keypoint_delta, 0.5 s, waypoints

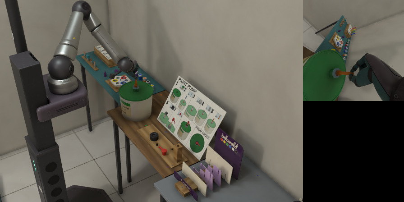R -96 1175 1907, 45 86 26, -31 -12 94, 0, tips 16 36 124, 17 55 125, 6 45 63, -11 43 56, -22 41 51. Base. Camera 1439, 0 58 82, 100 0 0

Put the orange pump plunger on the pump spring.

R500503500t501511497i502488496m500500501r500500500l501500500 B500500500
